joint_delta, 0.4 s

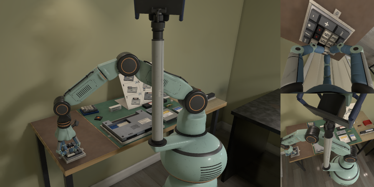R joints -82 53 73 -9 53 -110, 61 618 887, 0 0 -100, -95 -31 0, 17, tips 0 -17 132, 15 7 132, -13 7 133. Torso joints 283. Base. Camera -958 622 1617, 86 -32 -39, -33 -94 3

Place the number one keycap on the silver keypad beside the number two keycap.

R500502498500500500485t500501499i498499499m502499499
